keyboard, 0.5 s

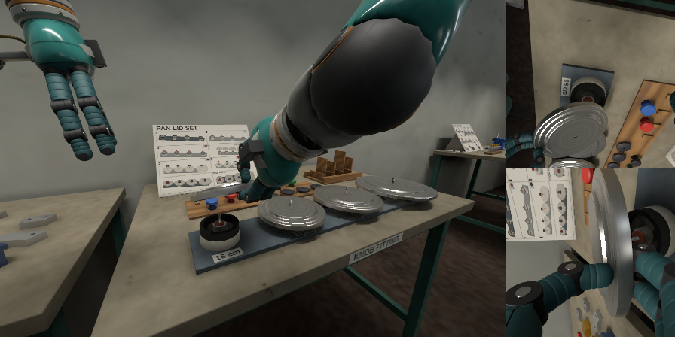R -19 90 317, -41 50 76, 23 87 -44, 0, tips 0 8 130, 12 22 149, -12 22 149. L -229 26 280, 18 98 9, -52 1 85, 126, tips 0 75 145, 12 -74 147, -12 -74 147. Base. Head -24 14. Camera 261, 0 24 97, 100 0 0

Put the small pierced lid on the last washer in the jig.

R> a1 f33 w8 i12 q13 j9
